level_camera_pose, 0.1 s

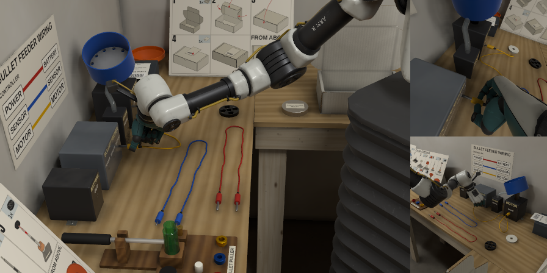R -212 769 1167, -37 91 -19, 15 26 95, 2, tips 18 34 106, 18 58 108, 6 45 63, -10 43 56, -22 42 51. Base. Camera 809, -2 53 85, 100 4 0
R447692542463591481515526595002t500500500i500500500m500500500r500500500l500500500 B500500500

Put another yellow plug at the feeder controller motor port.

R445692541463591481515526595000t500507496i502491495
